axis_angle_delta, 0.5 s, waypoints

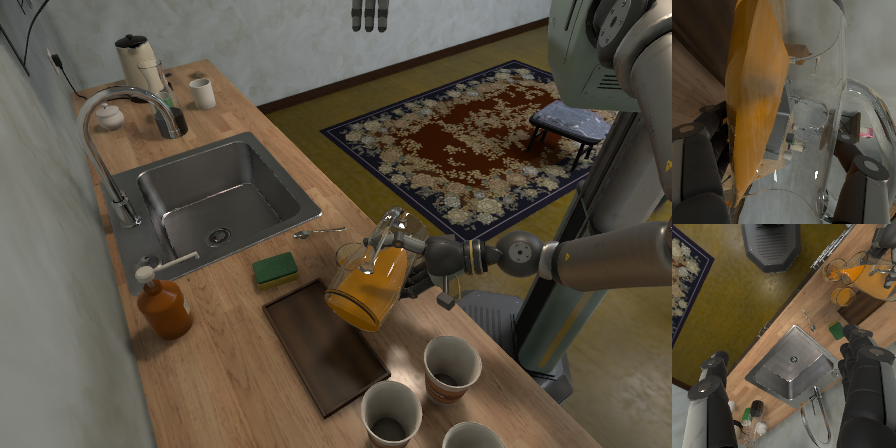R 480 80 495, 0 0 -100, 0 100 0, 126, tips 0 -75 145, 23 74 147, 0 74 147, -23 74 147. L 406 409 154, 95 2 -30, 30 4 95, 102, tips 0 59 146, 23 -64 147, 0 -60 147, -23 -57 147. Camera 350 888 716, 20 -70 -69, -97 -24 -5

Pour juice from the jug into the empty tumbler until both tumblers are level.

right position: -0.1 -0.1 0.0; rotation: 0.72 -0.70 0.01 0.1
left position: -0.1 -0.2 0.7; rotation: 0.96 -0.28 0.00 3.1; gripper: 8.7; thumb: 0.0 -3.5 -0.2; index: 0.0 2.0 0.2; middle: 0.0 2.2 0.1; ring: 0.0 2.1 0.1
